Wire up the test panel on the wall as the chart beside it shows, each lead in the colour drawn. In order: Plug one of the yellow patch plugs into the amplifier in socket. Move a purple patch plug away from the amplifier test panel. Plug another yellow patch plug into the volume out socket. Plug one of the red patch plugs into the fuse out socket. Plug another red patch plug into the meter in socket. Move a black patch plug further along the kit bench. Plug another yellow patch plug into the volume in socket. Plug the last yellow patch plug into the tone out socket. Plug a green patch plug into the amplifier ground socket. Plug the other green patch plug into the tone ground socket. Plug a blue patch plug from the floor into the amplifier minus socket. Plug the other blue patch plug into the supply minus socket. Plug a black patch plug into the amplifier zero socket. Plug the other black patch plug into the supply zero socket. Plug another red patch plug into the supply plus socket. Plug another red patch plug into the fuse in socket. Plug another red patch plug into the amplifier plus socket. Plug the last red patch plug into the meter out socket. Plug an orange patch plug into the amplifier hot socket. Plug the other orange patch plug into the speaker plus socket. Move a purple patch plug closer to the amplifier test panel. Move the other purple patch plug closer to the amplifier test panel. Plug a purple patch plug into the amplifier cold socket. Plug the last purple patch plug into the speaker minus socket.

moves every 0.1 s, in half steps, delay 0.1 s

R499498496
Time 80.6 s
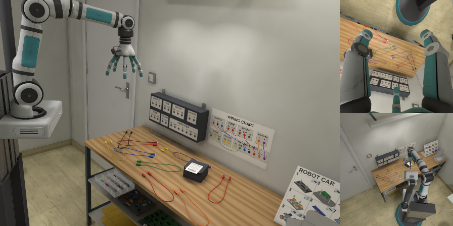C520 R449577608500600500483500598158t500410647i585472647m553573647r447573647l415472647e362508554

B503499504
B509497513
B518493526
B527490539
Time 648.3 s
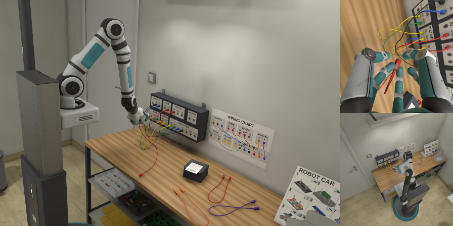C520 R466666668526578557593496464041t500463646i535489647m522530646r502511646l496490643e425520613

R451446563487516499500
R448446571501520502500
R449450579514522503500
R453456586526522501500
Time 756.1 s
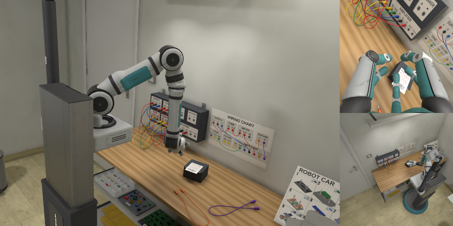C520 R532679600515549586587535465043t500471647i528491647m517523647r483524646l472491646e511549541

R533554385498464494500
R532558385495458491500
R530560388488452490500
R528560393482450487500
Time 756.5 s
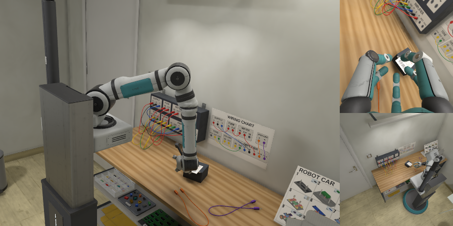C520 R539692574491550586595531492043t500471647i528491647m517523647r483524646l472491646e517564522

R525556407481456488500
R521552426481462490500
R515538454485474493500
R507524478490486495500
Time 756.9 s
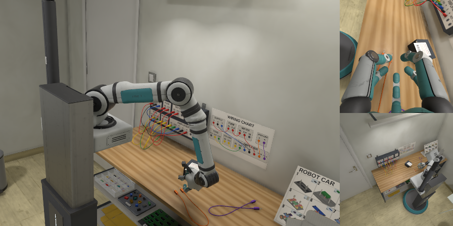C520 R544705554471562573595524518043t500471647i528491647m517523647r483524646l472491646e519575517

R502510495495494498500
hold
hold
R496498501
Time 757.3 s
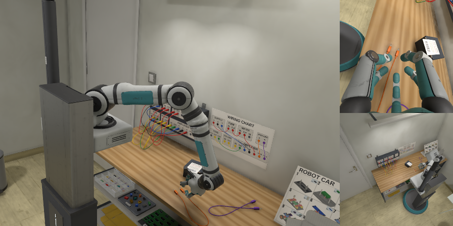C520 R545707552469564570595524521043t500471647i528491647m517523647r483524646l472491646e519576517

hold
hold
R496498501
R495498504
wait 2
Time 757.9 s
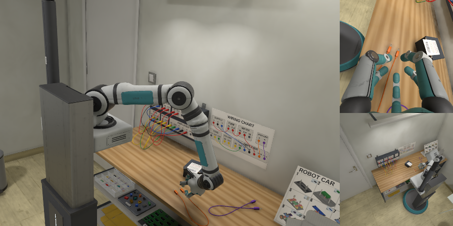C520 R545707553469564570595524521043t500471647i528491647m517523647r483524646l472491646e519576518

hold
R494506513500498500500
R491516527500496500500
R488526543500494500500
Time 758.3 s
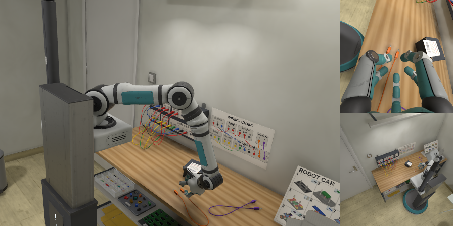C520 R544709556467564569594524522043t500471647i528491647m517523647r483524646l472491646e520577520

R486532552500494500500
R485534557500494500500
R484534555500494500500
R485532546499496498500
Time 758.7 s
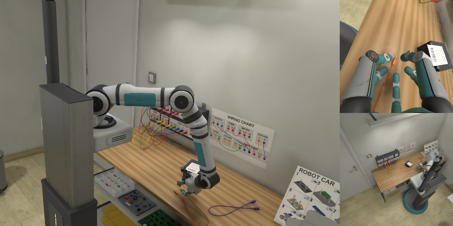C520 R541717568463564568593525527043t500471647i528491647m517523647r483524646l472491646e522584528

R489528532501496497500
R492524518
R495522508500500500500
R497516503
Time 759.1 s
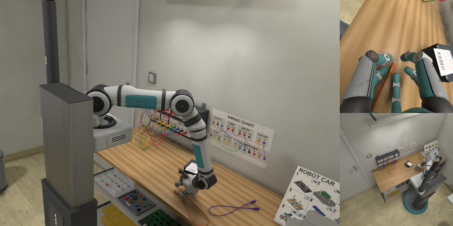C520 R539723573463564567593524529043t500471647i528491647m517523647r483524646l472491646e523589532

R496510501
R496506501
Rr497501501
Rr496502502l496502501
hold
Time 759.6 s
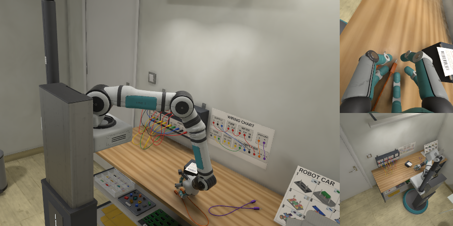C520 R540724573463565567593523528041t500471647i528491647m517523647r485522646l475490646e523590532

Rt500493500i507498500m505506500r505490501l510505501
Rl510506501
Rt500494500r504489500
Rr504489499
Rr503489499l505504499
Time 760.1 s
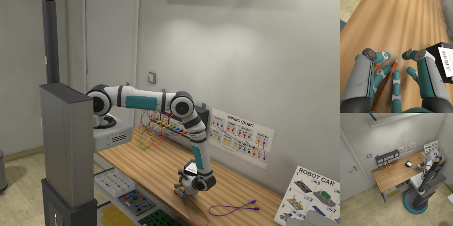C520 R539725573463565567593524529045t500464647i534489647m521529647r490516648l482492648e523591532

Rr503488499l506505499
Rr502488498l507506499
Rr502486497
Rr503485495
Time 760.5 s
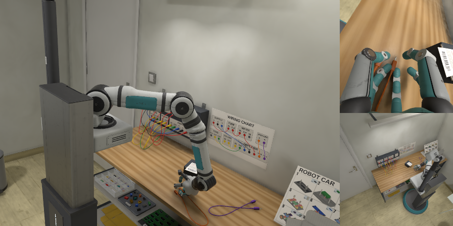C520 R539725573463564567593524529042t500463647i535489647m522529647r493512650l484490650e523591532

Rr502486495l505508497
hold
hold
hold
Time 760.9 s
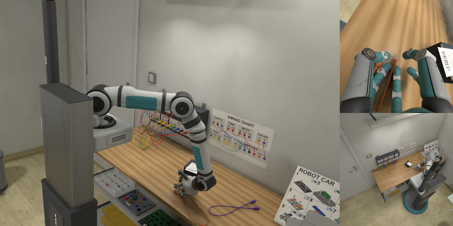C520 R539725573463564567593524529039t500463647i535489647m522529647r496508649l483488650e523591532

hold
Rr501495496l516512491
Rl518512489
Rl516511490
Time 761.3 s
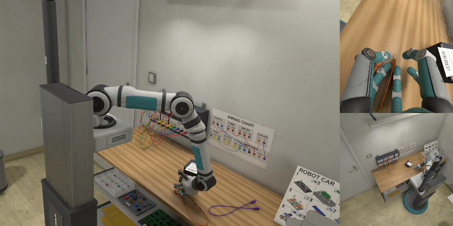C520 R539725573463564567593524529039t500463647i535489647m522529647r499509648l486489649e523591532

Rr496491497l508509494
Rr496488496l502508498
Rr498487495l500508499
Rr500487495l500509499
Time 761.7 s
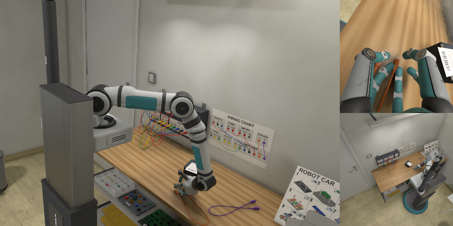C520 R539725573463564567593524529040t500464647i535489647m522529647r499511648l491490646e523591532

hold
hold
hold
hold
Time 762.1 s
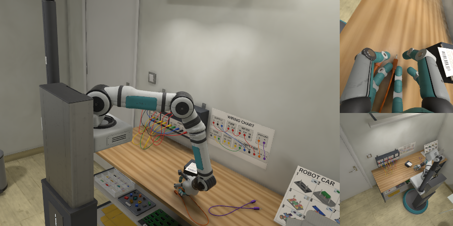C520 R539725573463564567593524529038t500464647i535489647m522529647r501508647l487490648e523591532

hold
R493480503
R487458505
R481438505
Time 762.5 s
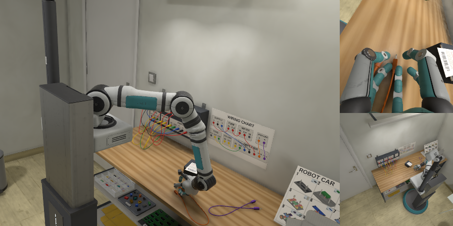C520 R538722573463564567593524529038t500464647i535489647m522529647r502508646l486490649e522586532

R477430507
R479440506
R485458506
R493476503
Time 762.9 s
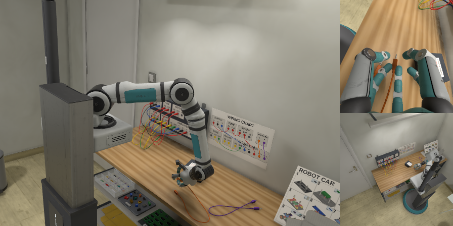C520 R534709575463565567593523528038t500464647i535489647m522529647r502507646l486490649e520573533

hold
hold
hold
hold
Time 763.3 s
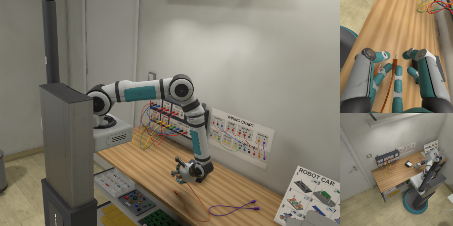C520 R534707575463564567593524529038t500464647i535489647m522529647r502507646l486491649e520572533

hold
R499500498
hold
hold
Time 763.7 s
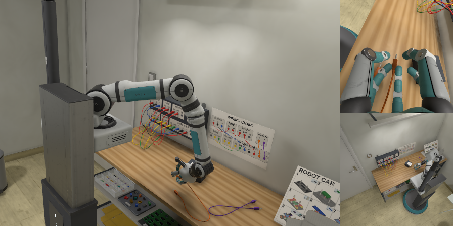C520 R534707575463564567593524529038t500464647i535489647m522529647r502507646l486491649e520572533

hold
Rr498491494l517510489
Rr497491495l518511488
hold
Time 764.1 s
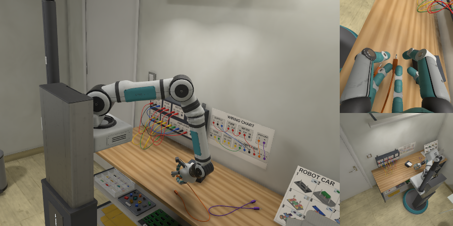C520 R534707575463564567593524529038t500464647i535489647m522529647r505507644l489491647e520572533

Rr493491498l512511492
Rr492490498l510510493
hold
Rl510511493
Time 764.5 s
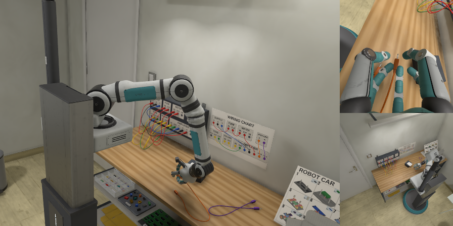C520 R534707575463564567593524529039t500464647i535489647m522529647r505508644l490491646e520572533

hold
hold
R492484501503510501500
R485466501503522503500
R480448499504532505500
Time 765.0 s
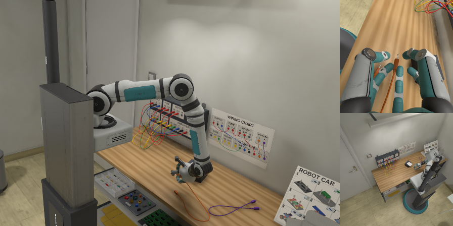C520 R533704575468563571595525521039t500464647i535489647m522529647r505508644l490491646e519568532

R476436498505540507500
R472426500505546507500
R468418501502548506500
R466416511501546504500
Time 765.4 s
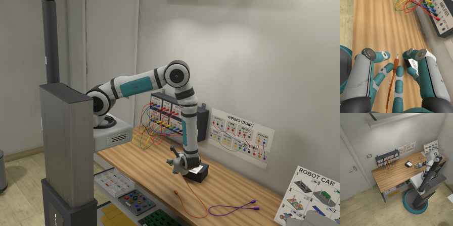C520 R528688575491560579595529489039t500464647i535489647m522529647r505508644l490491646e512551527

R464418522501542504500
R462426540505534502500
R465436560509526501500
R472454579510516498500
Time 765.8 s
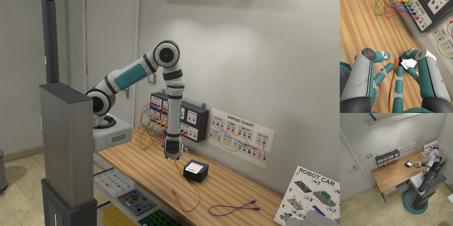C520 R521672584512558581588531465039t500464647i535489647m522529647r505508644l490491646e500535534

R479472591504506494500
R486490593492500490500
R491504589481500488500
R493506584474502488500
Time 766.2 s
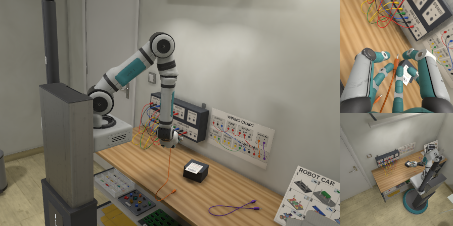C520 R518669604518561577589523461039t500464647i535489647m522529647r505508644l490491646e493530552

R492504580473506491500
R490504581481512494500
R490504587492518497500
R495510594500520496500
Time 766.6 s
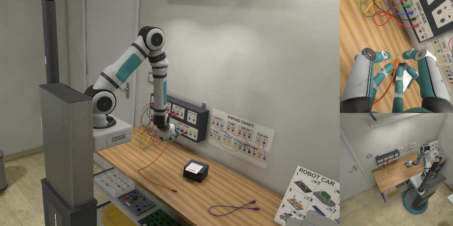C520 R516671623527571566586513451039t500464647i535489647m522529647r505508644l490491646e482527569

R502512602504522494500
R515510603507528495500
R528506596507532495500
R549500573506540498500
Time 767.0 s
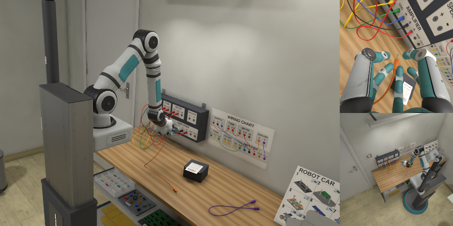C520 R519674646542567561575512435039t500464647i535489647m522529647r505508644l490491646e475534585

R572492548509546501500
R584488518510550505500
R585488500511550507500
R571500497510542505500
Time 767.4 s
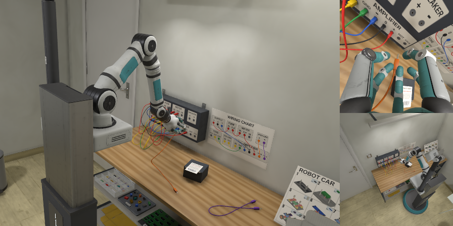C520 R536672653559566547547519414039t500464647i535489647m522529647r505508644l490491646e475538590

R551516504508530503500
R529532519503516503500
R514542531501506502500
R504546539502502499500
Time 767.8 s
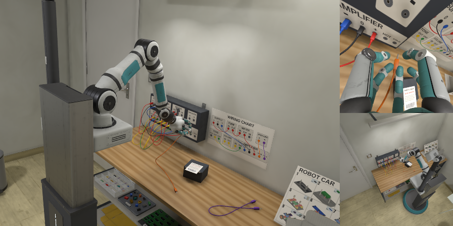C520 R544679658564566540533523409039t500464647i535489647m522529647r505508644l490491646e478546595

R501542542
R498534541
R497524537500500500500
R496514529
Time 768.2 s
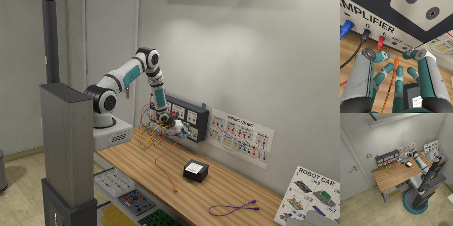C520 R544687668564565540533523408039t500464647i535489647m522529647r505508644l490491646e477556602

R497506520
R499502509
hold
hold
